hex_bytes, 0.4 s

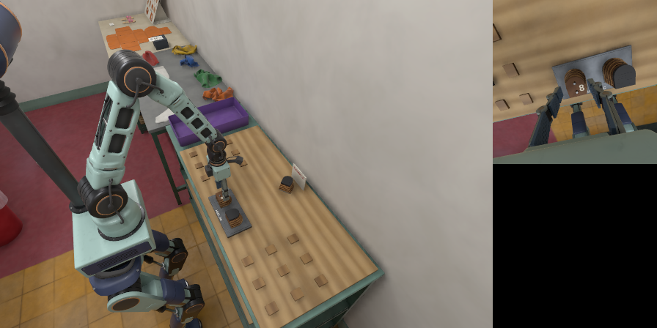R -131 894 685, -1 100 0, 44 0 -90, 61. Base. Camera 995, -2 73 68, 100 3 0

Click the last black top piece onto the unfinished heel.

90946E7708008008008F0800800800
